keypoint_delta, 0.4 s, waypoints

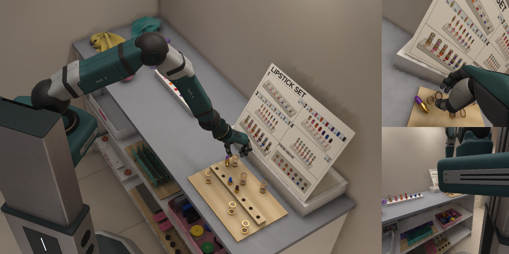R 187 1325 1177, 0 100 0, 99 0 16, 26, tips 15 27 124, 24 68 125, 6 67 125. Base. Camera 1401, 1 71 70, 100 -1 0

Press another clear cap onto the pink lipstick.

R501519501496501499504501500t500500500i500499500m501500501 B500500500
